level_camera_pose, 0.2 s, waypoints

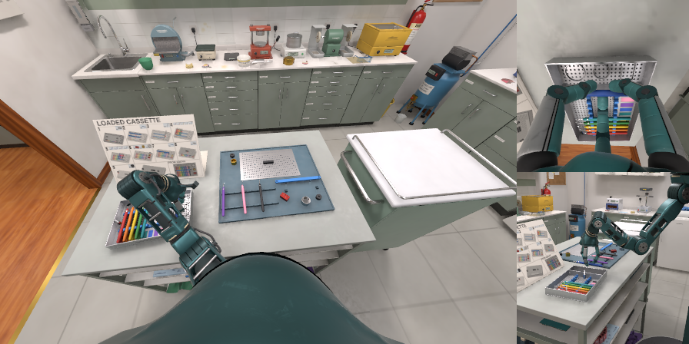R -319 616 329, -6 100 -1, -33 -3 -94, 20, tips 0 -20 153, 17 10 152, -13 7 153. Base. Camera 693, 0 78 63, 100 0 0
R420654332494600499467497406020t500500500i500500500m500500500 B500500500

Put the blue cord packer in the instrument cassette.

R405654329492600499468496405016t500501499i499500500m504498498
